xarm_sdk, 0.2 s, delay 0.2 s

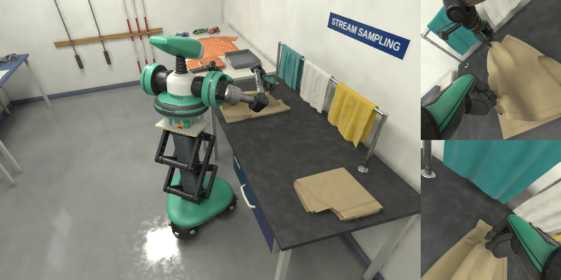R 592 -360 912, 0 0 -100, 51 -86 0, 0, tips 14 38 124, 22 52 126, 1 51 125, -13 47 122, -28 49 109. L 467 -93 933, 1 1 -100, -65 76 0, 0, tips 16 -43 124, 22 -55 127, 5 -45 124, -13 -47 122, -28 -49 109. Base. Camera -1095 -776 1830, 69 38 -62, 44 -90 -7
right.set_servo_cartesian([591.6, -360.3, 912.5, -180.0, 0.1, 30.5])
right.set_gripper_position(0)
right.move_thumb(13.7, 38.5, 124.0)
right.move_index(21.9, 51.7, 126.0)
right.move_middle(1.4, 50.8, 124.9)
right.move_ring(-12.9, 47.2, 121.6)
right.move_little(-27.6, 49.0, 109.4)
left.set_servo_cartesian([467.1, -93.0, 933.0, 179.9, 0.6, -139.4])
left.set_gripper_position(0)
left.move_thumb(15.7, -43.3, 123.6)
left.move_index(21.8, -55.4, 127.1)
left.move_middle(5.2, -44.5, 124.2)
left.move_ring(-12.7, -46.8, 121.9)
left.move_little(-27.9, -49.0, 109.4)
base.move(0.0, 0.0, 0.0)

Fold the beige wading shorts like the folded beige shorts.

right.set_servo_cartesian([568.6, -379.9, 940.1, -179.6, 0.0, 32.2])
right.move_thumb(20.5, 79.0, 101.0)
right.move_index(18.1, 26.7, 113.0)
right.move_middle(4.7, 39.6, 118.7)
right.move_ring(-12.7, 46.6, 121.4)
right.move_little(-27.7, 49.4, 109.4)
left.set_servo_cartesian([441.3, -116.4, 971.0, 179.8, 0.1, -139.0])
left.move_thumb(20.8, -81.0, 100.6)
left.move_index(18.7, -27.0, 113.3)
left.move_middle(5.6, -35.4, 118.0)
left.move_ring(-12.7, -47.6, 121.9)
left.move_little(-27.7, -49.2, 109.3)
base.move(0.3, -0.1, 0.0)
